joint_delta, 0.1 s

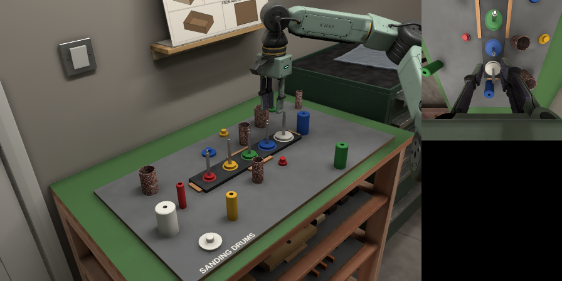R joints 57 111 -72 102 -65 102 -39, 679 -8 153, 0 0 -100, 100 0 0, 35. Torso joints 612. Base. Camera 44 733 579, 69 -54 -48, -65 -76 -7

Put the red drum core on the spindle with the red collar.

R436517489504514484566498 B500500500
